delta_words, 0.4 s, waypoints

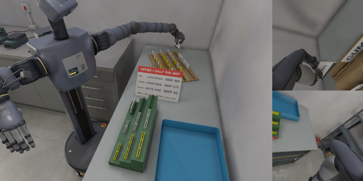R -392 486 333, 0 100 0, 61 0 -79, 96, tips 15 -12 123, 21 106 124, 4 106 125, -13 107 122, -28 104 102. L 371 653 1398, -6 87 49, -99 2 -15, 0, tips 15 -38 124, 24 -53 125, 7 -53 125, -10 -42 56, -22 -41 51. Base. Camera 1641, -1 66 76, 100 1 0

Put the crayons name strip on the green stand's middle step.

R down 1 near 1 tipaway 0t500500500 L left 13 up 48 near 87 tipaway 1 cw 3 open 1t502486495i498508497m499507497r500499499l501500500 B500500500
